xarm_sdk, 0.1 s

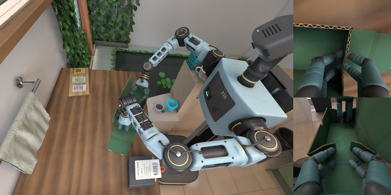R 450 -165 35, 21 78 -58, 96 -27 0, 40, tips 18 -24 131, 19 33 130, -19 24 131, -19 -24 131. L 513 27 19, 0 0 -100, 21 98 0, 0, tips 18 8 128, 19 -4 127, -19 -5 128, -19 7 128. Base. Camera 521 400 743, -14 -63 -76, -98 1 18
right.set_servo_cartesian([450.2, -164.6, 35.4, -179.8, -54.2, 74.4])
right.set_gripper_position(307)
right.move_thumb(18.4, -23.8, 130.7)
right.move_index(18.6, 32.7, 130.3)
right.move_middle(-18.6, 24.1, 130.6)
right.move_ring(-18.6, -24.2, 130.7)
left.set_servo_cartesian([512.6, 27.2, 19.3, 179.7, 0.1, 167.8])
left.set_gripper_position(0)
left.move_thumb(17.9, 8.0, 128.0)
left.move_index(18.6, -4.3, 127.0)
left.move_middle(-18.6, -5.3, 127.6)
left.move_ring(-18.6, 6.7, 127.9)
base.move(0.0, 0.0, 0.0)

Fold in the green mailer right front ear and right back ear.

right.set_servo_cartesian([459.6, -127.7, 35.6, -180.3, -54.0, 74.8])
right.set_gripper_position(316)
right.move_thumb(18.4, -24.2, 130.9)
right.move_index(18.6, 33.5, 130.5)
left.set_servo_cartesian([512.2, 26.4, 18.2, 179.8, 0.0, 167.8])
left.move_thumb(17.9, -15.0, 114.0)
left.move_index(18.6, 28.4, 100.1)
left.move_middle(-18.6, 30.6, 94.6)
left.move_ring(-18.6, -29.2, 98.9)
base.move(0.0, 0.1, 0.0)
